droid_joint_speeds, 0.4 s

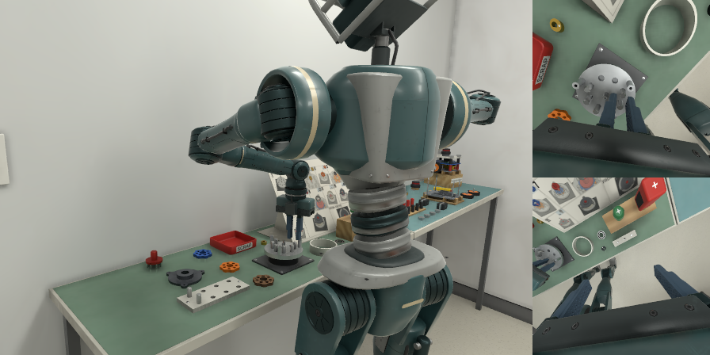R joints 100 80 -89 126 -82 98 -134, 337 -329 325, -1 0 -100, 1 -100 0, 110. L joints 73 12 -105 99 70 -75 37, 349 -14 89, 0 0 -100, -82 -57 0, 17. Torso joints 501. Base. Camera -599 629 503, 85 -48 -20, -49 -87 2

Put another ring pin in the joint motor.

[0.00, 0.00, 0.00, 0.00, 0.00, 0.00, 0.00, 0.00, 0.04, 0.63, -0.06, 0.59, -0.14, 0.00, 0.12, 0.81, 0.000, 0.000, 0.000, 0.000]
